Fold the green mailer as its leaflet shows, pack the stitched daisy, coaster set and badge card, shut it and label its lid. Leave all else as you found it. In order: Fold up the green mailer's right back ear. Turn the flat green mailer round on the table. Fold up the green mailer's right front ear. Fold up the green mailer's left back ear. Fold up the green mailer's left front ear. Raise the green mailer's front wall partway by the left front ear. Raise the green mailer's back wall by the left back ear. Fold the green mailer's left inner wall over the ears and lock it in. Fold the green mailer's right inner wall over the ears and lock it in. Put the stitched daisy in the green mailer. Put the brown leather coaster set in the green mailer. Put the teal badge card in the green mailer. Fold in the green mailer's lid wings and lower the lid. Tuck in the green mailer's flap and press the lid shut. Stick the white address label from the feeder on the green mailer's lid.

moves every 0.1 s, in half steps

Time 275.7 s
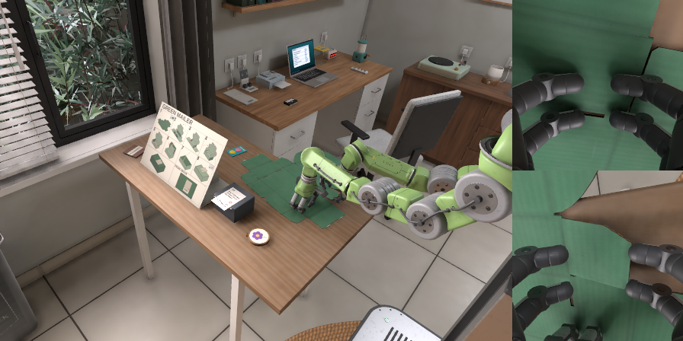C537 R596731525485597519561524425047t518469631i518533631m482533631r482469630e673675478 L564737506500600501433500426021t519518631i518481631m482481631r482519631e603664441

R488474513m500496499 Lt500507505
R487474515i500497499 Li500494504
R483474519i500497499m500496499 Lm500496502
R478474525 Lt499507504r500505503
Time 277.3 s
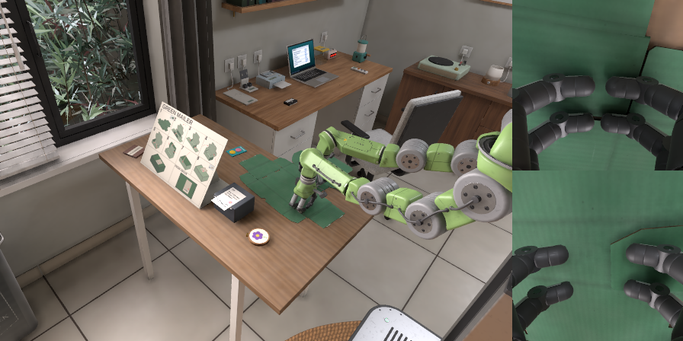C537 R576733549485597519561524425046t518469631i518531631m482531631r482469630e649662496 L563738505500600500433500426008t518513626i518490626m482490627r482511626e603664441

R497508503m500501500 Lm500495503
Lt500503503i500494503m500494503r500505503
hold
R504490496 L507506495t500504504i500495504r500505504
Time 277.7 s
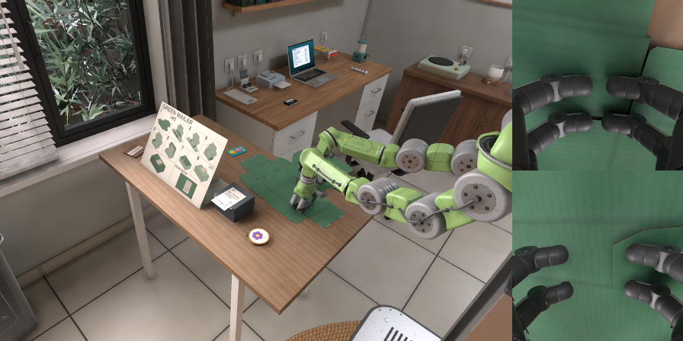C537 R576733549485597519561524425046t518469631i518531631m482532631r482469630e649662497 L563738506500600501433500426010t518514627i518488627m482488627r482512627e603664441

R515456484 L507466495
R521426470 L502428489t500504503i500495503m500496503r500505503
R531418458m500499500 L494410473t500506502i500493501m500493502r500508501
R535434454496500496500t500506500i500495500m500495500r500505501 L488422450t500511501i500488500m500488501r500512500
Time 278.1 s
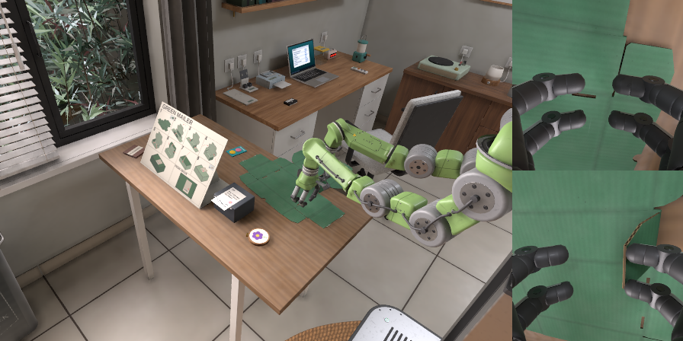C537 R581718543484597519561525425045t518470631i518531631m482532631r482470630e656664491 L563724502500600501433500426025t518521631i518480631m482481631r482520631e605663437

R536468457485500487500m500490499r500505500 L481438430t500512500i500487500m500487500r500513500
R533494460475500480500t500505500i500495500m500490499r500505500 L475446417
R532506461472500478500t500503500i500495500m500494500r500505500 L473450412
R526506467476500482500i500495500m500497500r500505500 L473450412
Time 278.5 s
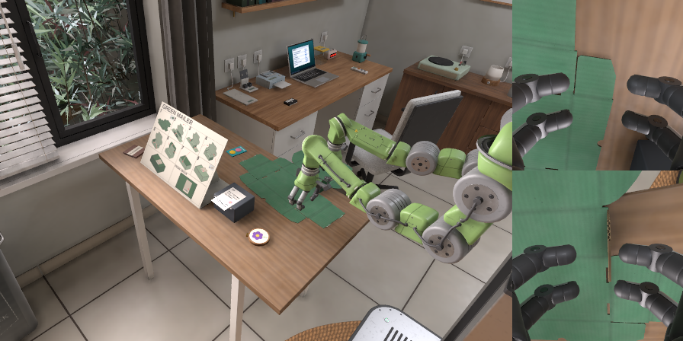C537 R589717535497600503563505422032t518476631i518524631m482522631r482476631e656661491 L558711485500600501433501426046t518531631i518469631m482470631r482531631e606663426

R516504482t500502500 L476448412497500500500
R505502494t500502500 L481458427
Rt500501498i500496498m500495498r500504498 L492480461
Rt500500499i500499500m500499500r500501500 L498498487
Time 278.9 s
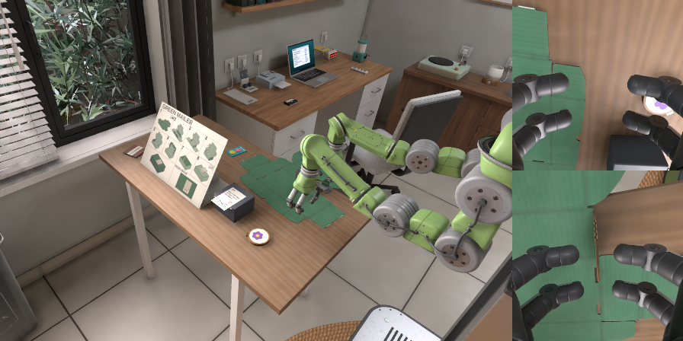C537 R590717533499600500563501422026t518478630i518520630m482519630r482480630e655659492 L555704473500600501433500426046t518531631i518469631m482469631r482531631e608661418

Rt500501499i500497499m500497499r500503499
Rt500501501i500501501m500502501r500499501
R501502499
hold
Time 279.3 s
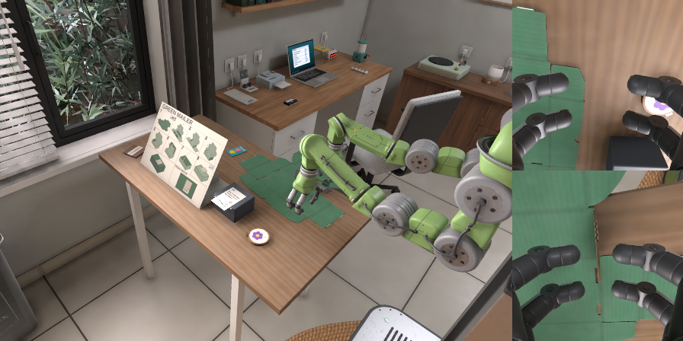C537 R590717533499600500563501422026t518479631i518520630m482520631r482480630e655659492 L555704473500600500433500426046t518531631i518469631m482469631r482531631e607660418

R504500496m500501500
R504500496 L501504499
hold
hold
hold
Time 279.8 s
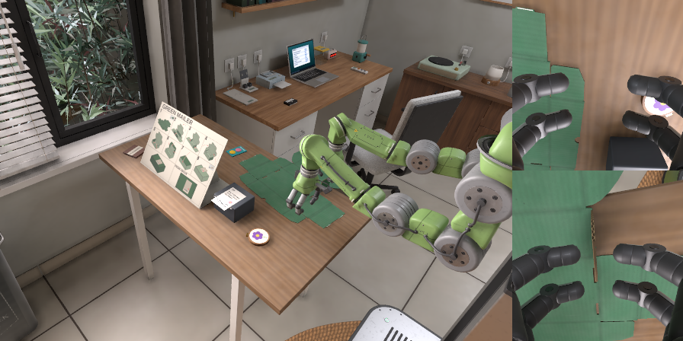C537 R590717533499600500563501422026t518479631i518521631m482521631r482480631e656660491 L555704472500600500433500426046t518531631i518469631m482469631r482531631e608660418

R499526501t500505500i500496500m500495500r500504500
R496550502500498500500i500495500r500505500
R496562502499496499500t500505500i500495500m500495500r500505500
R495556503500496500500t500503500i500496500m500496500r500504500
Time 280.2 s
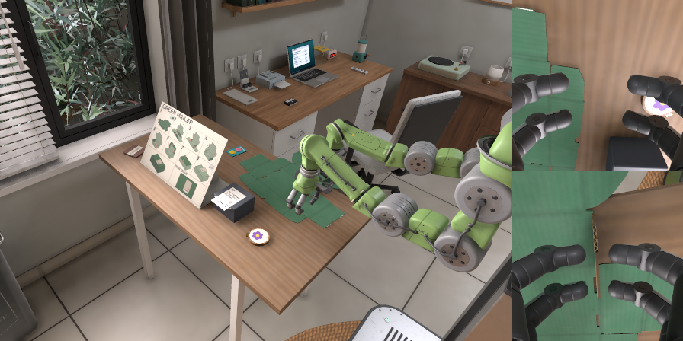C537 R589725533500600500564499423017t518484631i518516631m482516631r482484631e655662492 L555704472500600500433500426046t518531631i518469631m482469631r482531631e608660418

R497536503t500500499i500497499m500496499r500503499
R500514500t500499500i500499500m500499500r500501500
Rt500500499i500497499m500497499r500503499
Rt500504498i500493497m500493497r500507497
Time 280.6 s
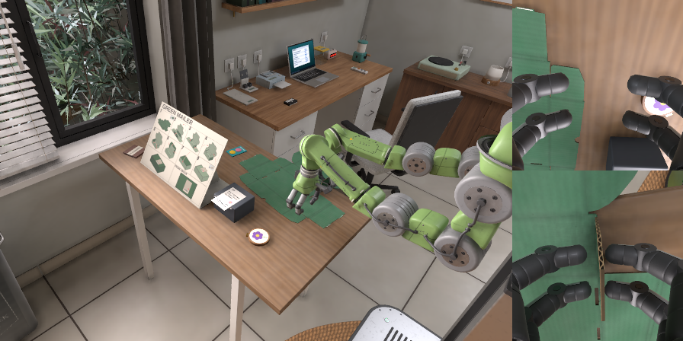C537 R589729533500600500565500424014t518484630i518514630m482513630r482486630e654663493 L555704472500600500433500426046t518531631i518469631m482469631r482531631e608660418

Rt500504500i500496500m500496500r500504500
Rt500504501i500497501m500496501r500503501
Rt500503502i500497502m500497502r500503502
Rt500504501i500496501m500496501r500504501
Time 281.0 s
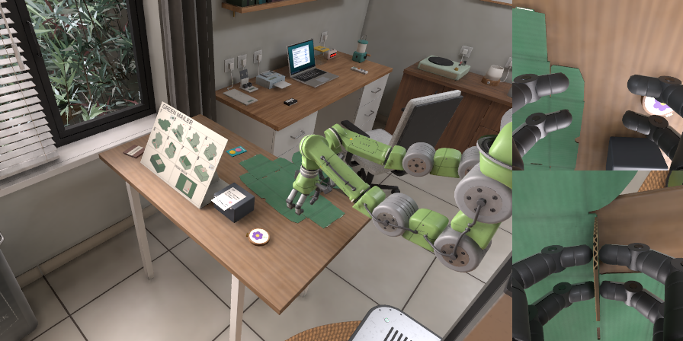C537 R589729533500600500565500424005t518489630i518509630m482509630r482491630e654663492 L555704472500600500433500426046t518531631i518469631m482469631r482531631e608660418

Rt500504500i500495500m500501500r500499500
Ri500500499
Rt500503497i500494496m500493496r500507496
R504502501500498500500t500506495i500489493m500487493r500512493
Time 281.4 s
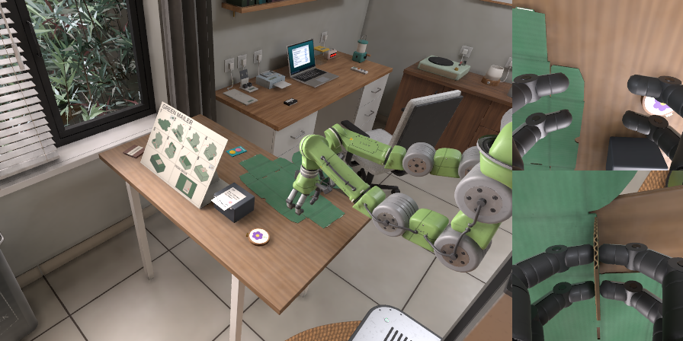C537 R589729533500600500565500424000t518492631i518508631m482508631r482492630e654663492 L555704472500600500433500426046t518531631i518469631m482469631r482531631e608660418

R523502513500484500500t500508494i500485490m500484491r500515491
R544502523500470500500i500486491m500486492e527494503 Le499494501
R553502528500462500500
R550502528500460500500
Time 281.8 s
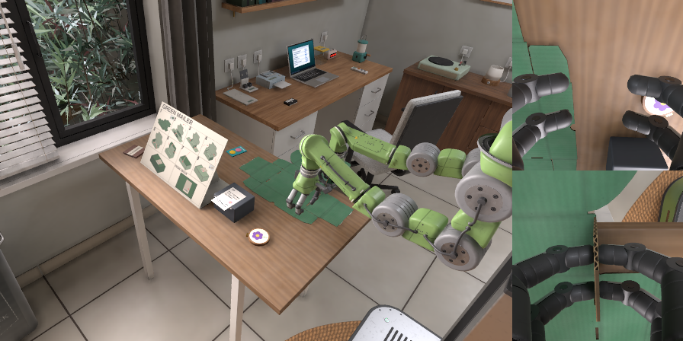C537 R596729538500600500577500437000t518492630i518506630m482506630r482492630e659663493 L555704472500600500433500426046t518531631i518469631m482469631r482531631e607661418

R543502527500460500500
R537502525501462499500
R531502522501462499500
R527502521500460500500
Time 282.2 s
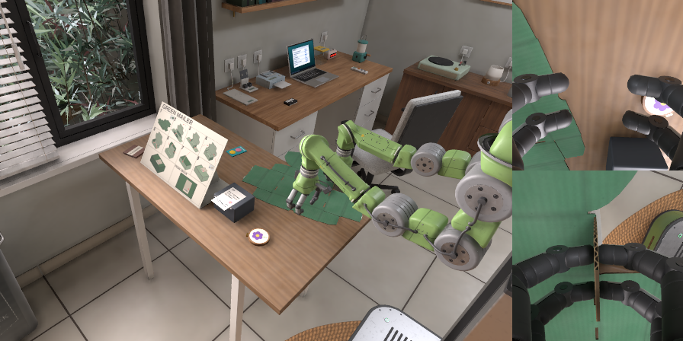C537 R604729543500600500592500461000t518492630i518506630m482506630r482492630e664664494 L555704472500600500433500426046t518531631i518469631m482469631r482531631e607661418

R521502521500460500500
R517502520501462499500
R514502520501462499500
R508502521500462500500
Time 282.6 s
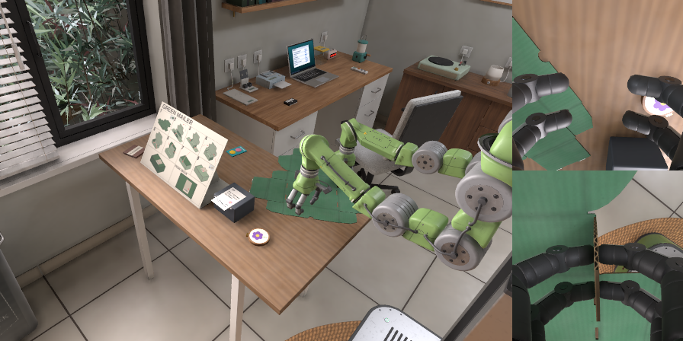C537 R608729548500600500599500489000t518492630i518506630m482506630r482492630e665662496 L555704472500600500433500426046t518531631i518469631m482469631r482531631e607661418

R503502518501462501500
R500502516501460501500
R493502507500460500500
R487502499500462500500
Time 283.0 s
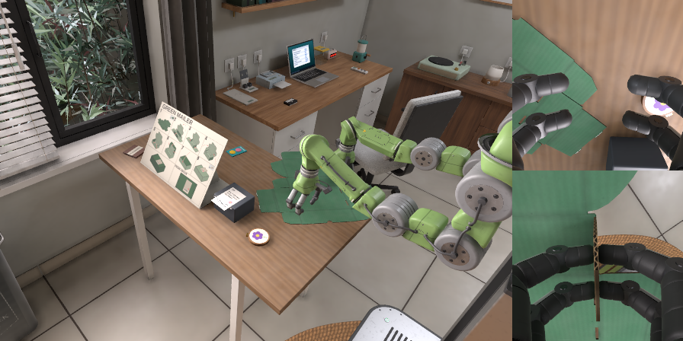C537 R608729551500600500599500514000t518492630i518506630m482506630r482492630e664660499 L555704472500600500433500426046t518531631i518469631m482469631r482531631e607661418

R480502493500462500500
R474502487501462501500 L501502499
R469502481501462501500
R466502475500462500500
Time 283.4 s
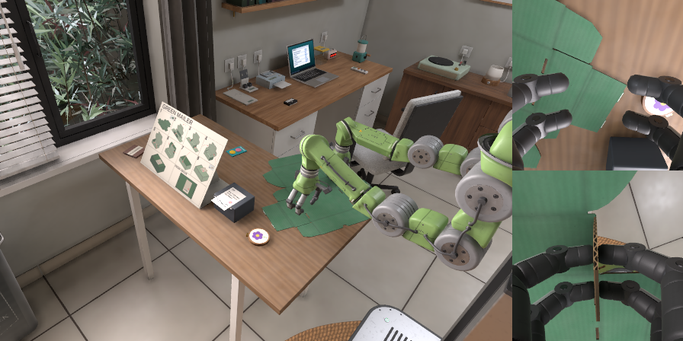C537 R602729548500600500589500545000t518492630i518506630m482506630r482492630e660659498 L555704472500600500433500426046t518531631i518469631m482469631r482531631e608661418

R463502470500462500500
R457502462501462501500
R452502452501464501500
R450502448500468500500
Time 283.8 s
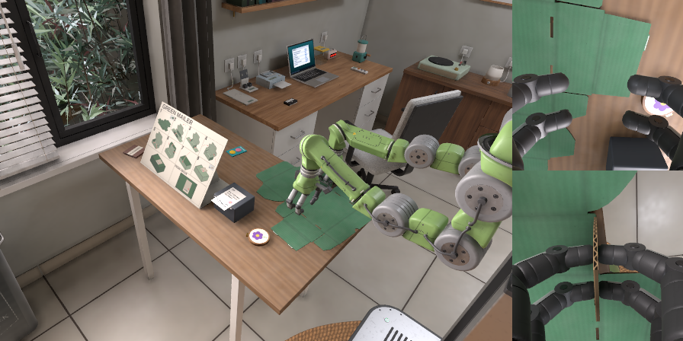C537 R594729541500600500574500568000t518492630i518506630m482506630r482492630e655657496 L555704472500600500433500426046t518531631i518469631m482469631r482531631e608661418

R468502464500480500500
R488502487
hold
hold
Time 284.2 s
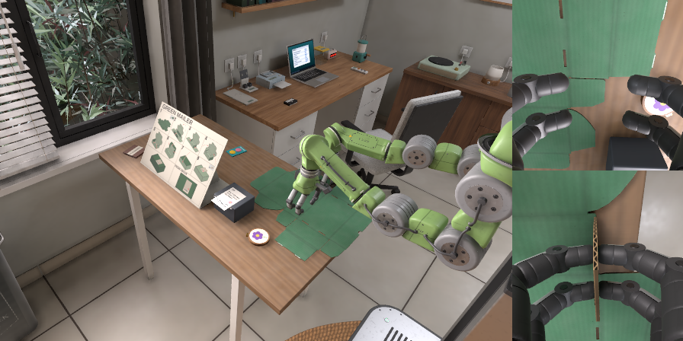C537 R589729536501600500567500574000t518492630i518506630m482506630r482492630e653656494 L555704472500600500433500426046t518531631i518469631m482469631r482531631e608661418

hold
hold
hold
R499502501
hold
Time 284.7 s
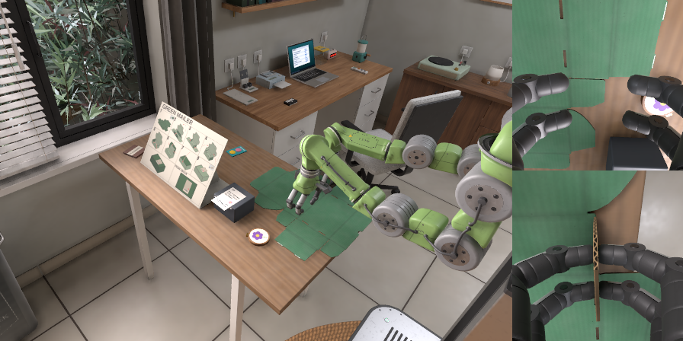C537 R589729536500600500567500574000t518492630i518506630m482506630r482492630e653656495 L555704472500600500433500426046t518531631i518469631m482469631r482531631e608661418

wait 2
Rt500504498i500493496m500493496r500508496
Rt500500499i500499500m500499500r500501500
Rt500499500i500501500m500501500r500499500
R500502500t500498500i500502500m500502500r500498500
Rt500498500i500502500m500502500r500498500
Rt500497500i500503500m500503500r500497500
Rt500492500i500509500m500509500r500492500
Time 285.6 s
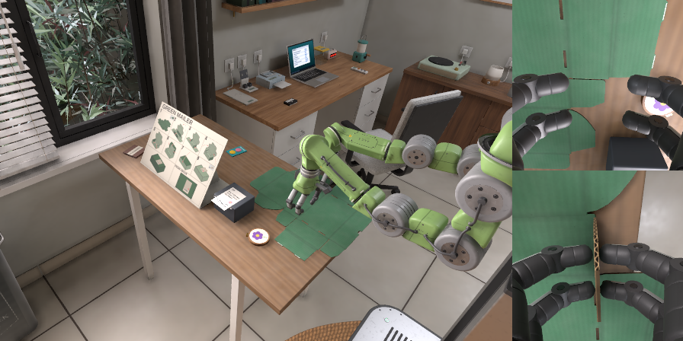C537 R589729536500600500567500574006t518488630i518510631m482510631r482489630e653656495 L555704472500600500433500426046t518531631i518469631m482469631r482531631e608661418

Rt500491501i500511500m500511500r500490500
Rt500493500
Ri500505500
hold
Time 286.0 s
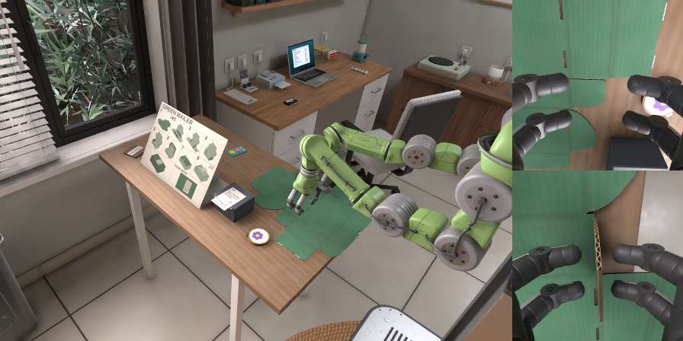C537 R589729536500600500567500574025t518479630i518520631m482520631r482480631e653656495 L555704472500600500433500426046t518531631i518469631m482469631r482531631e608661418

hold
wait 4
R500484500t500495500i500505500m500505500r500495500
R500454500t500490500i500511500m500511500r500490500
R501430499
